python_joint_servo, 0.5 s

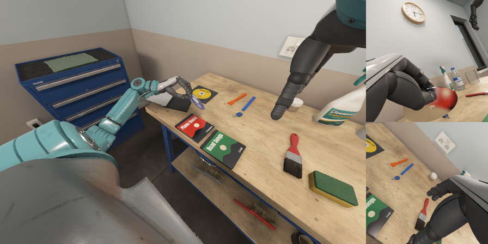R joints 134 6 -80 99 -90 100 -88, 407 46 311, 0 0 -100, 100 0 0, 96, tips 15 -12 123, 21 106 124, 4 106 125. L joints 14 45 20 93 128 -66 -49, 487 348 142, 34 -79 -51, -55 27 -79, 0, tips 15 -41 123, 20 -52 125, 5 -54 124. Torso joints 279. Camera 139 55 436, 52 48 -71, 68 -73 0
right.servo_j([2.343, 0.107, -1.400, 1.721, -1.568, 1.739, -1.530])
right.gripper.move(0.096)
right.move_thumb(0.015, -0.012, 0.123)
right.move_index(0.021, 0.106, 0.124)
right.move_middle(0.004, 0.106, 0.125)
left.servo_j([0.237, 0.786, 0.346, 1.618, 2.229, -1.147, -0.856])
left.gripper.move(0.000)
left.move_thumb(0.015, -0.041, 0.123)
left.move_index(0.020, -0.052, 0.125)
left.move_middle(0.005, -0.054, 0.124)
torso.move(0.279)

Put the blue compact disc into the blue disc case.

left.servo_j([0.493, 0.865, 0.272, 1.103, 2.242, -1.362, -0.936])
left.move_thumb(0.017, -0.051, 0.119)
left.move_index(0.020, -0.042, 0.121)
left.move_middle(0.004, -0.051, 0.123)
